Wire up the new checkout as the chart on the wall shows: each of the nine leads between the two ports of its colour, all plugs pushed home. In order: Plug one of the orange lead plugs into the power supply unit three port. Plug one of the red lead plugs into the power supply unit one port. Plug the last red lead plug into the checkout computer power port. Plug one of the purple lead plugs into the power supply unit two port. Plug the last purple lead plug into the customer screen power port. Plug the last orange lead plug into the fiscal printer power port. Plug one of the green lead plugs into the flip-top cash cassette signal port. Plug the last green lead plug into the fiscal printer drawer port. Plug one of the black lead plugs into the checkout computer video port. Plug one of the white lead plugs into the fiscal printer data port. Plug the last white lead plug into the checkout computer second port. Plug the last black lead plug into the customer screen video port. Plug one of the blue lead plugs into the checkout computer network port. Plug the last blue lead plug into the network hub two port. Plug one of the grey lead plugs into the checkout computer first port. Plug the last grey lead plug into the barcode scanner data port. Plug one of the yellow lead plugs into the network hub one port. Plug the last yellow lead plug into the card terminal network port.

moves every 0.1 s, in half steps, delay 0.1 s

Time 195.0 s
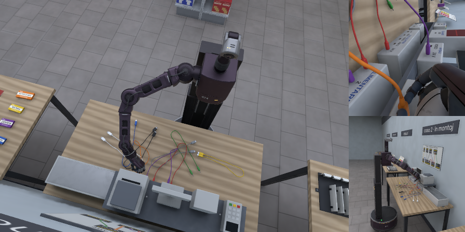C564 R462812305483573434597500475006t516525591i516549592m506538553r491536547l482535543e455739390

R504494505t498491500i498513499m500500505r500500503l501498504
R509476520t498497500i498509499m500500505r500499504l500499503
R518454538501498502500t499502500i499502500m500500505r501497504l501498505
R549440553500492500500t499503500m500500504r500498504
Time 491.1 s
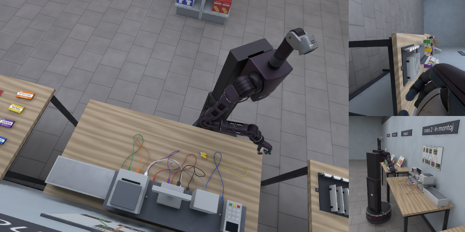C564 R647803331511576436599487501008t514525590i515554592m505536562r492534555l482533550e561783384

R428528509525532457500
R434528509526534458500
R436528508529538461500
R438526507531540465500
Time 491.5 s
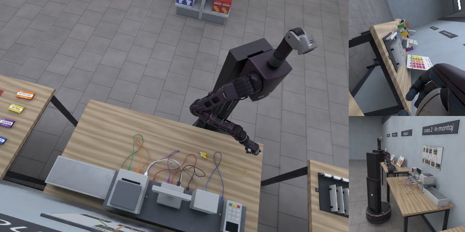C564 R634808333521583448589462474008t514525590i515554592m505536562r492534555l482533550e550777400

R440526506531540467500
R441524506535542470500
R441524506536544473500
R443524505536546478500
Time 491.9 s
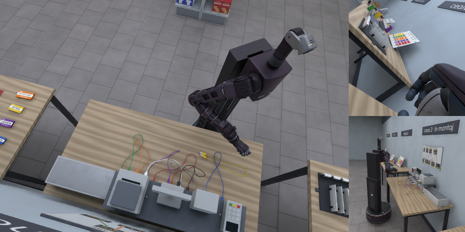C564 R621813335526588461567455441008t514525590i515554592m505536562r492534555l482533550e550774413

R444526507536546482500
R444526507535548485500
R441526506535550489500
R440526506534552492500
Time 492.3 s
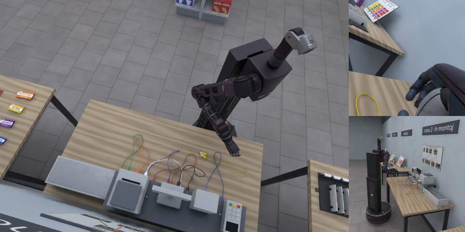C564 R609819337526593475538466414008t514525590i515554592m505536562r492534555l482533550e558775425

R440526508533552496500e543508534
R438530507532554499500e523504518
R433534507530554504500e511504506
R429540507527554506500e507504501
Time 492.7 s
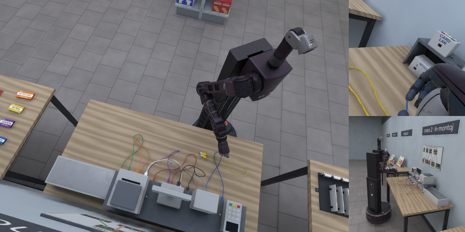C564 R596825339522597488503487401008t514525590i515554592m505536562r492534555l482533550e563776430

R430546509524552509500e502504495
R433552507519546509500e493502488
R443552505512532508500e485498485
R456546504507518506500e489498490
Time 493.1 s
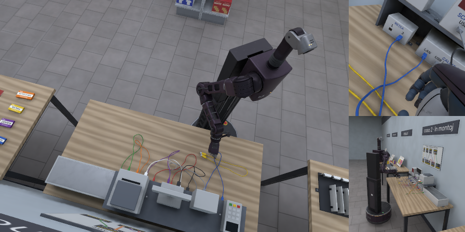C564 R582834341515599495473499404008t514525590i515554592m505536562r492534555l482533550e562776428

R476530504e496500495
Re500502500
hold
hold
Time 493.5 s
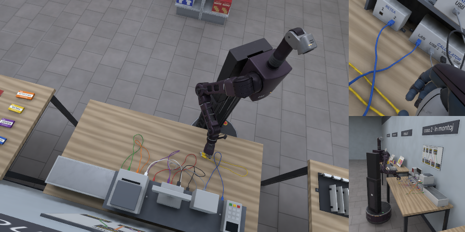C564 R579838341513599496470500405008t514525590i515554592m505536562r492534555l482533550e561776428

hold
hold
hold
R503500497
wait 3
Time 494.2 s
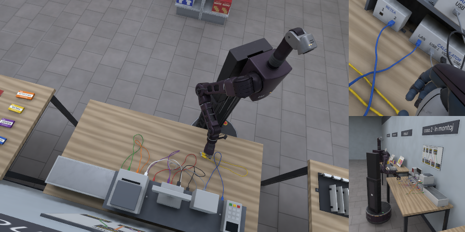C564 R579838341513599496470500405008t514525590i515554592m505536562r492534555l482533550e562776428

R503522497
R505542496
R507554495e510514483
R506554498498502501500e502510480
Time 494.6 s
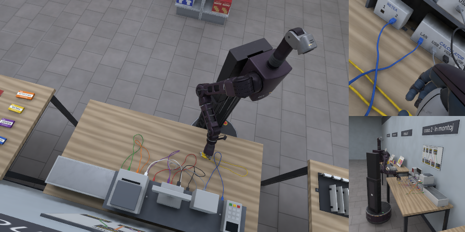C564 R579844341513599496470500405008t514525590i515554592m505536562r492534555l482533550e563778426

R504550498e503510481
R504542498e510512487
R504524498e509508492
Re503504497
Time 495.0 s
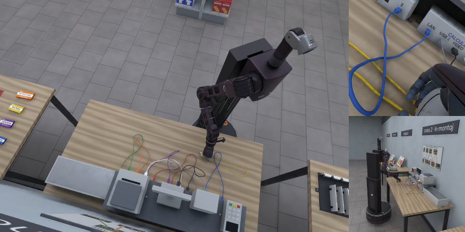C564 R579853340513599495469499405008t514525590i515554592m505536562r492534555l482533550e565780423

hold
hold
hold
Rt500502500i500498500
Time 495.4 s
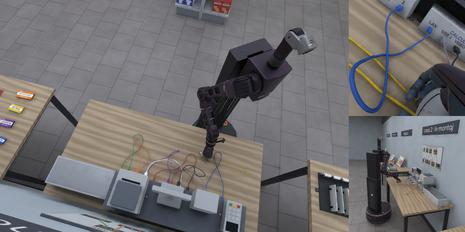C564 R580853340513599495469499405008t514525590i515554592m505536562r492534555l482533550e565780423

Rt500504500i500495500
hold
Ri500495500
Ri500495500
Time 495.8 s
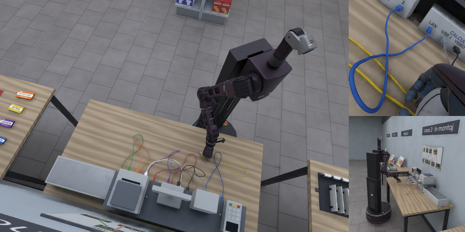C564 R579853340513599495469499405002t514528590i515550592m505536562r492534555l482533550e565780423

Rt500502500i500495500
Ri501495500
Rt500503500i501495499
Rt500504500i501495499
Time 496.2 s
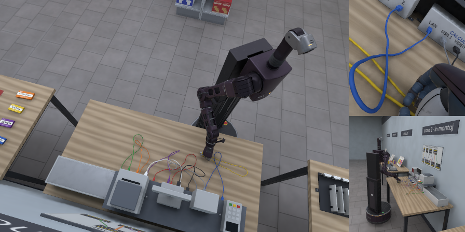C564 R579853340513599495469499405000t514530590i516545592m505536562r492534555l482533550e565780423

Ri500495498
Rt500504500
Rt500501499i500498498
Rt502511493i503489492m500500499r500500499l500500499
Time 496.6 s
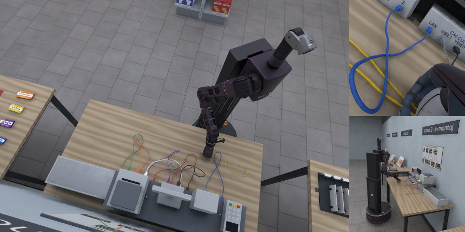C564 R580853340513599495469499405000t514532591i516544593m505536562r492534555l482533550e565780423

Rt504520486i505481484m500500497r500500497l501500498
Rt505524482i506478479
Rm500500497l501501498
Rm500500497r500500498l501500498
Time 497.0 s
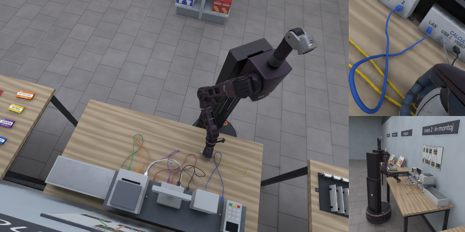C564 R579853340513599495469499405000t514532590i516543592m505537559r492534553l483533548e565780423

Rr500500498
R502500506500496500500t505524481m500500497r500500498l500500498
R505500522500484500500i506478479r500500498l500500498
R509500540500468500500m500500497r500500498
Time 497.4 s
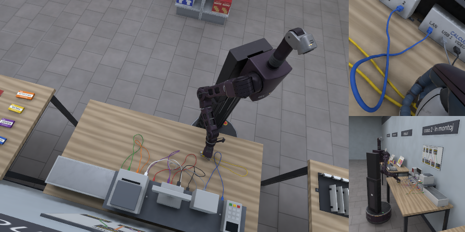C564 R580853342513599496473499404000t514532591i516543592m506537556r492534550l482533545e563779424

R511500552500454500500r500500498l500500498
R513502555500446500500m500500498r500501498l500501499
R513502555500442500500m500501498l500501499
R512500554502446499500
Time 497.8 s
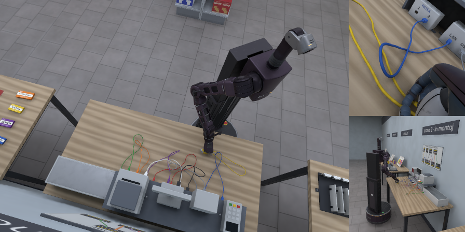C564 R582854353514599500507499400000t514533591i516543592m506537553r492534548l482534544e550770423

R513500551502454499500r500501499l500501499
R511500541502468499500
R507500525502482499500
Rr499501499
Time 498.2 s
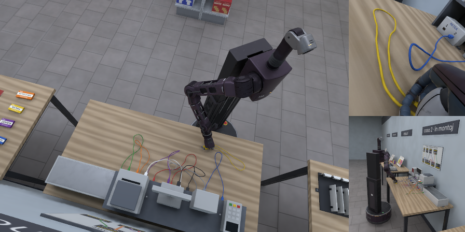C564 R584853361513599504531500405000t514533591i516543592m506538552r492535547l482535543e542764420

hold
hold
hold
hold
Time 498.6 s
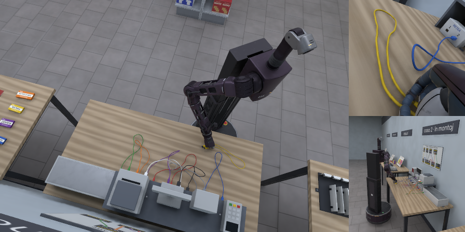C564 R583853361514599504531500405000t514533591i516543592m506538553r491536547l482535543e542763419

Rt504521484i505481482m500500501r500500501l500500501
Rt502511493i502492492m500498503
Rt500498498i499506498m500498506r500499505l501498504
Rt500494500i499510500m500499508r500498507l501498506
Rt500492501i499510500m500501507
Ri499507501m500502504
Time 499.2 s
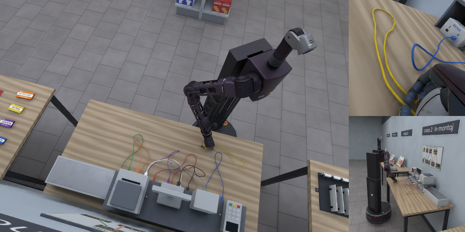C564 R583853361514599504531500405003t515528590i515551591m506536560r491534553l482533548e542763419

Rt500497500m500501502r500500502
Rl500500501
Rt500501500i500499500
hold
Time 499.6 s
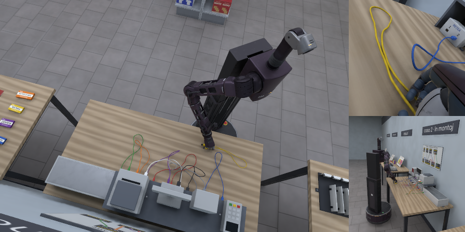C564 R583853361514599504531500405007t514525590i515554591m506537562r491534555l482533550e542763419

R502500504500498500500
R498500512498496501500
R495500519498492501500
R494500522500490500500
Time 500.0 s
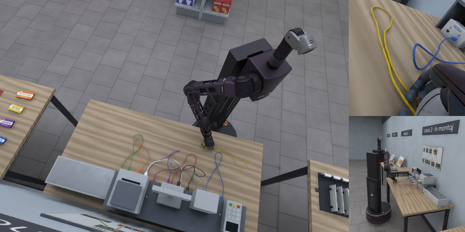C564 R583853363513599504534499406006t515526591i515553592m506537562r491534555l482533550e541762420

R494502522500490500500
R495502519500492500500
R497500514
Ri500499500
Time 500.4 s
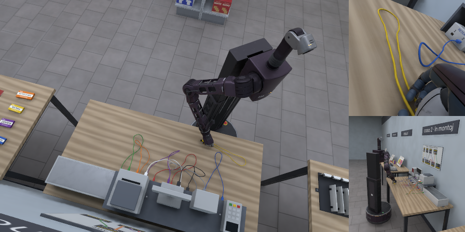C564 R581854367513599504539499408006t515526591i515553592m506537562r491534555l482533550e540760421

R501500502
hold
hold
hold
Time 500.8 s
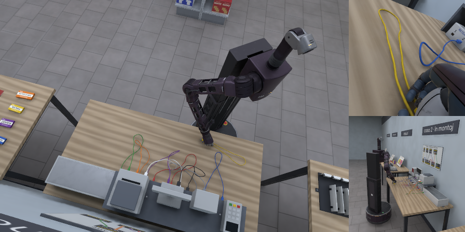C564 R581854367513599505539499408006t515526591i515553592m506537562r491534555l482533550e540760421

R501500497503510501500t499489500i499512500
R499500494503520501500t498485501i498518500
R500500491503526501500i498519499
R500500491501528502500t499492499i498513498
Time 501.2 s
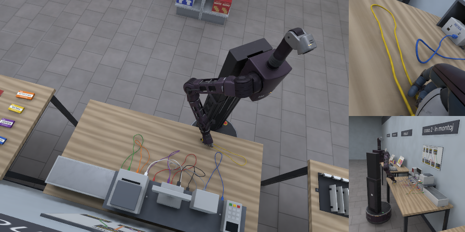C564 R581854367513599505529501404026t513514591i513568592m506537562r491534555l482533550e543762424

R502498488500528500500i500502499
R500500489500528500500t500499499i500496500
R500500489500528500500
R500500489499530503500
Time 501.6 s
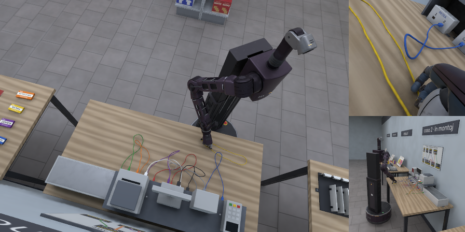C564 R580854364514599502507501400029t513511590i513569591m506537562r491534555l482533550e550765431

R502500488499530503500
R502500488500528500500
R500500489500528500500
R500500489500526500500
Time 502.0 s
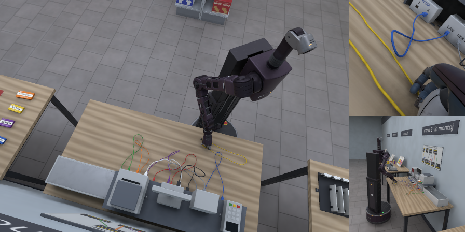C564 R580854362514599499490501401029t513511590i513568591m506537562r491534555l482533550e560769436

R501500493501518502500
hold
hold
hold
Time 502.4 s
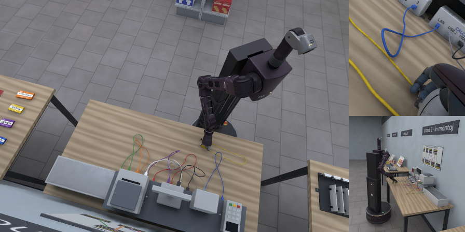C564 R580854362514599498482501402029t513511590i513568591m506537562r491534555l482533550e564771438

R500478496501506506500t501505500i501495501
R499454492503512512500
R495440489505518517500e523496518
R491442484507522521500i500496500e513502505
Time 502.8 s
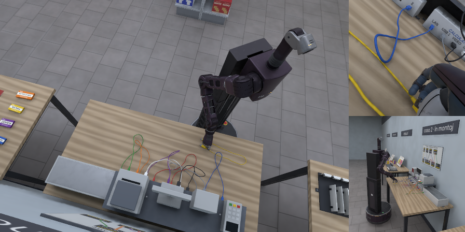C564 R579846360507600499475501403022t514515590i514563592m506537562r491534555l482533550e567770441

R486448478508526523500t500501500e507510491
R482454473506526524500t500501500e501518478
R482460473505522522500t500503499i501494498m500500499r500500499e494520472
R487470480505518517500t500502500i500499500m499500500r501500500e492518471
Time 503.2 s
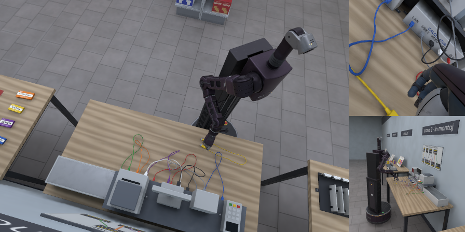C564 R575837356492600504458500409019t514517590i514560591m506537562r491534555l482533550e568773438

R494482487505512511500t500505499i501495498m500500499r500500499e493512479
Rt500500501i499503501m500500501r500500501
hold
R502500499
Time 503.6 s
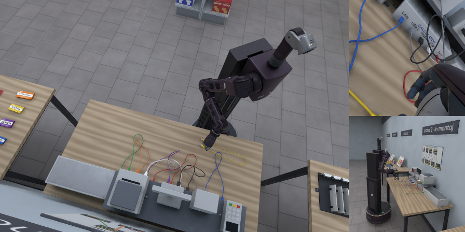C564 R574835355488599506454500411016t514519591i514559591m505537562r492534556l482533550e567775435

Rt500499500i500501500
R500514500500502500500e493500494
R499538503500504500500e482502484
R495560504500508500500e476504474
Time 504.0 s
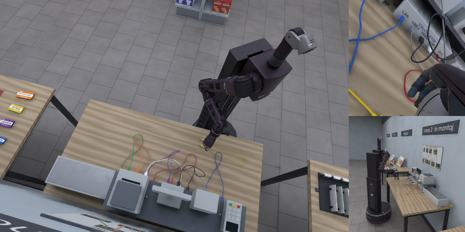C564 R573838355488599506453500412017t514519591i514560591m505537563r492534556l482533550e565775433

R493570505500510500500e475506467
R493566505500510500500e485508470
R495556504500508500500e498512479
R497538503
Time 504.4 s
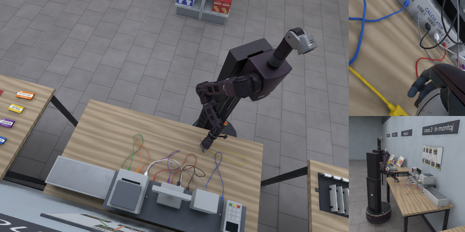C564 R572851356488599507447500415017t514519591i514560591m505537563r492534556l482533550e563777428

R501518502
hold
R502500499
hold
Rt501505500i501495500
hold
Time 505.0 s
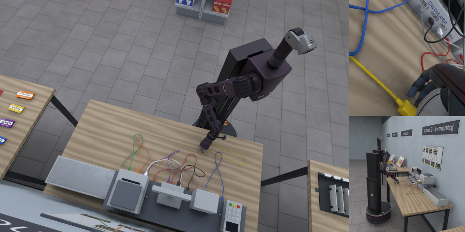C564 R571853356488599507447500415017t514519591i514560591m505537563r492534556l482533550e563777427

hold
Ri500495500
Rt500501500i500495500
Rt500501500
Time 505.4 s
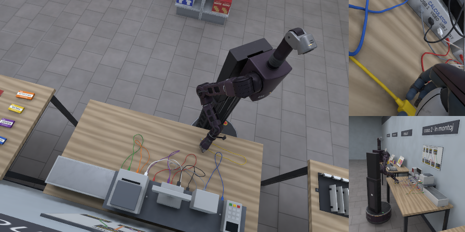C564 R571853356488599507447500415009t515524591i515553591m505537563r492534556l482533550e563777427

Rt500503500i501495500
Rt500504500i501495500
Ri500497500
Rt500501499i500499499m500500499r500500499
Rt500504497i500496497m500500497r500500498l500500498
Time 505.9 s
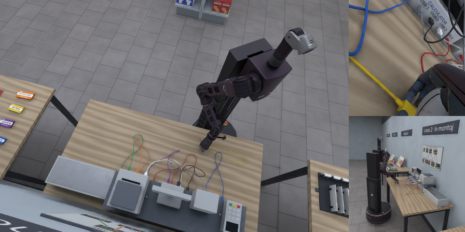C564 R571853356488599507447500415005t514525591i515550592m505537563r492534556l482533550e563777427

Rt500506496i501494496
Rt501506497m500500497r500500497l501500498
Rt501507498i501493497m500500497l501501498
R502500499501496502500r500500498
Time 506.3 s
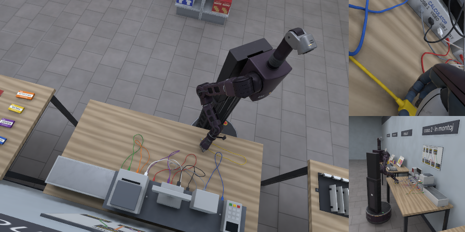C564 R571853356488599507447500415005t514526590i515550591m506537559r492534553l482533548e563777427

R494500496505482511500m500500497r500500498l500500498
R485500496511466519500r500500498l500500498
R478500494513450531500
R479500496512440538500m500500498r500500498l500500498
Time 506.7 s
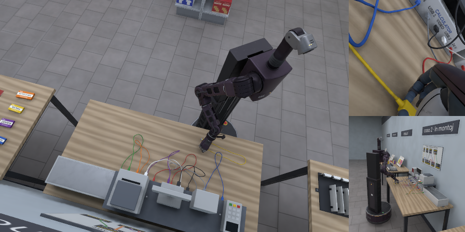C564 R567853355471595508470499405005t515526590i515549592m506537556r492534550l482534545e558776424

R488500498510436544500
R500502500506442543500e478492479
R504500500502464530500m500500498r500501498l500501499
R504500498
